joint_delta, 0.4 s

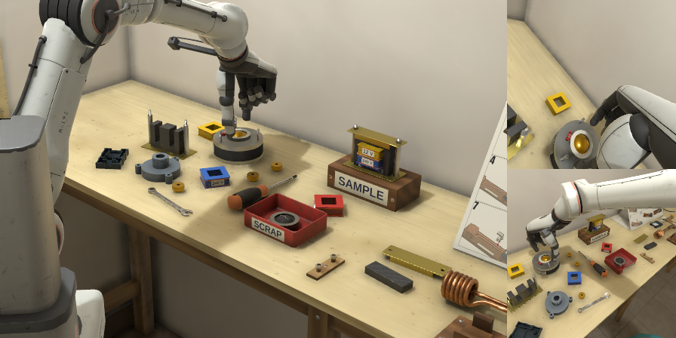R joints 36 25 87 2 36 -26, 666 -380 84, 1 -1 -100, 90 -44 1, 47, tips 21 19 177, 22 113 178, 9 62 105, -14 58 93, -30 55 85. Torso joints 371. Base. Camera -1066 -263 799, 90 -8 -43, -8 -100 1

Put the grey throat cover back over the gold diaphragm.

R500480463467566501499t500500500i500500500m500500499r500500499l501500500 B500500500
